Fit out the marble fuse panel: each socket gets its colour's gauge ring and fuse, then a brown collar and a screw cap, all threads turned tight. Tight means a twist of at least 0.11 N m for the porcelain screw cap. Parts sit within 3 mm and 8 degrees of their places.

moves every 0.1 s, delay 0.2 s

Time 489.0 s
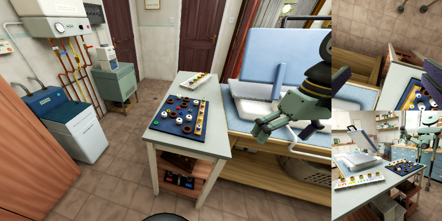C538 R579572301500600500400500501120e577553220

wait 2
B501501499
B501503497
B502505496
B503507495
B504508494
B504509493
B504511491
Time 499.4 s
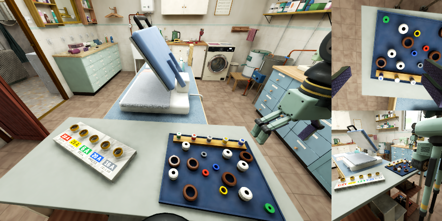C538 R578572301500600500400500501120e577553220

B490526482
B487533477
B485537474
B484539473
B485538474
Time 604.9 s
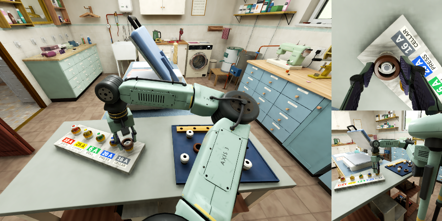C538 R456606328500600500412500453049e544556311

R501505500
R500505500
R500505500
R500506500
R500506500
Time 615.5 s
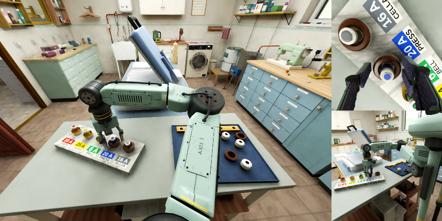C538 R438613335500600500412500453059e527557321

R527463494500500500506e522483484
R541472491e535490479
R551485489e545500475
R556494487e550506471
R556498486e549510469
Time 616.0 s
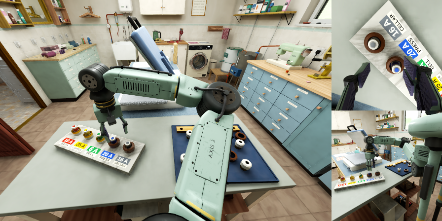C538 R451597332500600500412500453065e541551312

R555500484e546513467
R557501484e546516462
R556501484e542507454
R556501483e540501446
R555500482e536497440
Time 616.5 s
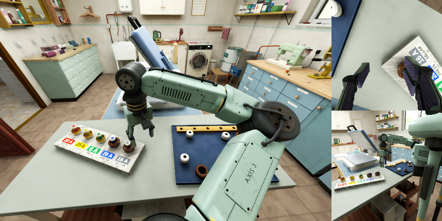C538 R483596323499600500412500453065e565557291

R555501482e531499437
R554501481e525501436
R554503481e520502433
R554507480e514500430
R551512480e509505435
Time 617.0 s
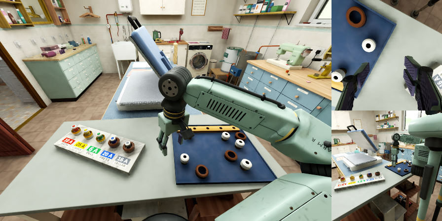C538 R511596312499600500412500453065e580557257

R545520482e504505441
R536526485e502510454
R521525491e502512474
R510521496e502512490
R503512500
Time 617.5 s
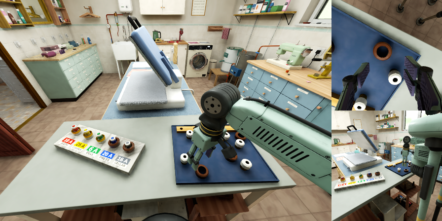C538 R531606304499600500412499453065e582562230

hold
hold
R500500500
R500501500
R500507500
R500513499
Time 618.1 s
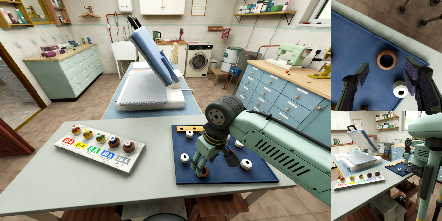C538 R533610303500600500412500453065e583564230

R500518499
R500519500
R500515500
R500511500500500500481
R500507500e500499498
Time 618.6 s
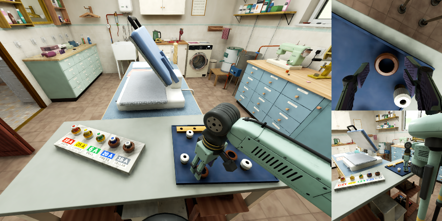C538 R533618303500600500412500453065e583568229

R500504500e500500499
R500502500e500500500
hold
hold
hold
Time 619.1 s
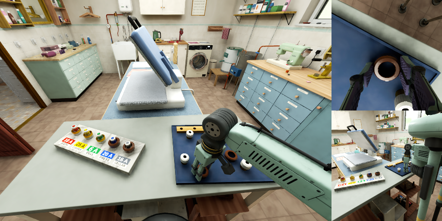C538 R533620303500600500412500453049e583569229

R500501500500500500496
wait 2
R499490500
R497477501
R490464504
R481458508e494471521
R469460513e492465532
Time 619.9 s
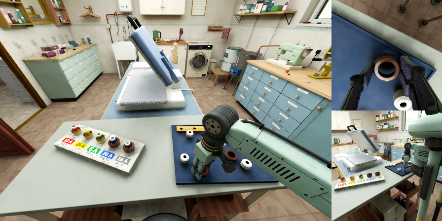C538 R531612304500600500412500453049e583565231

R461468516e489466539
R455475518e486467544
R452482518e486480551
R451487518e485489556
R450491518e482496560
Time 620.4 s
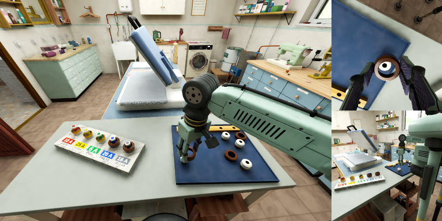C538 R513596311501600499412500453049e577548253

R449493518e477496559
R449496518e473501559
R449498517e469502556
R448499517e466505554
R448500517e462505551
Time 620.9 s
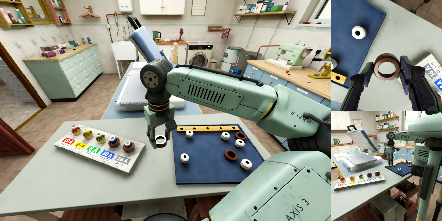C538 R484592322500600499412500453049e564546285

R448500516
R448500516e457503540
R447500516e454507538
R447501516
R448501515
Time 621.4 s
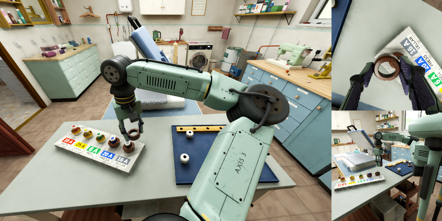C538 R456592331500600499412500453049e542548309

R447500514
R448501514e451496517
R448504514e451498514
R452509513e454503512
R466523509e470510510
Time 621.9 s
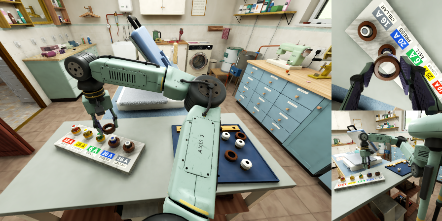C538 R429593339500600499412500453049e516547320

R484533505e489515508
R496532502e500514506
R500523501
R501512501
hold
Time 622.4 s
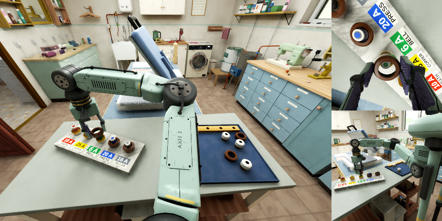C538 R419605341500600500412500453049e508553324

hold
R501500500
hold
R501502500
R501504500
R501506500
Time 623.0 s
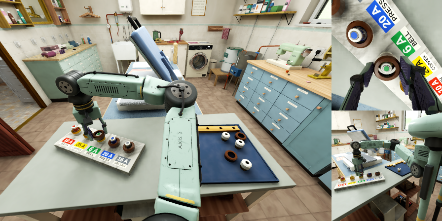C538 R420607342500600500412500453049e508554325

R500506500
R500506500
R500506500
R500505500
R500505500
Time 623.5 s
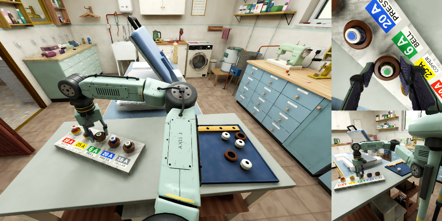C538 R420611342500600500412500453049e509555325

R500506500
R500506500
R500504500
R500502500500500500510
hold
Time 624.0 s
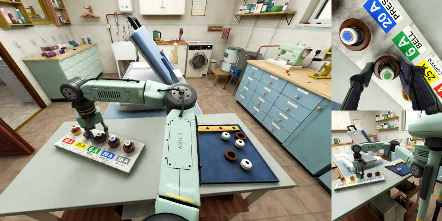C538 R420613342500600500412500453049e509557326

hold
hold
hold
hold
R500487500e499491497
R502474500e499486495
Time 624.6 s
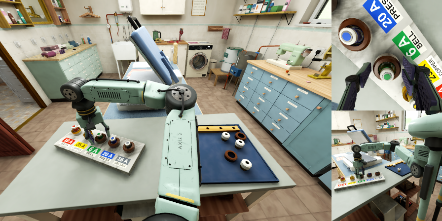C538 R420613342500600500412500453059e509557326

R513465498e510483492
R526466497500500500506e523483489
R542477495
R552490494
R557498493
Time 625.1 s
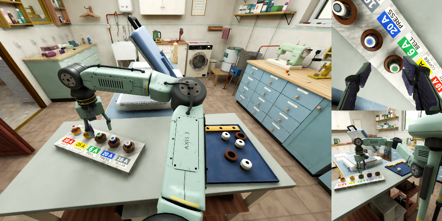C538 R430599340500600500412500453064e518549321

R558500493e553504479
R558501493e552504475
R558501493e549507473
R559501492e549510469
R558501492e546511467
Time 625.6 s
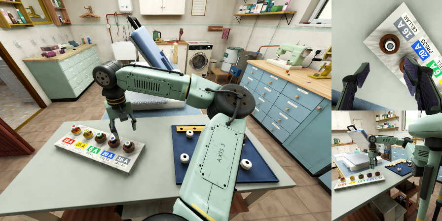C538 R460598336499600500412500453065e545552309

R558500493e543513465
R559500493e541515462
R559501493e537506455
R558501493e533498450
R559500493e529500449
